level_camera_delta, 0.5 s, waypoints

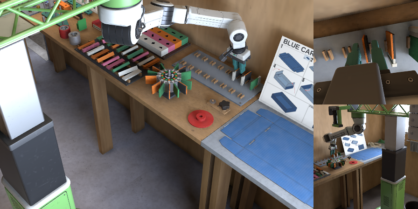R 367 1114 1535, 19 97 18, 69 0 -73, 24. Base. Camera 1161, -1 65 76, 100 1 0

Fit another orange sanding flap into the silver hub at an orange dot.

R500509500501500499477 B500500500
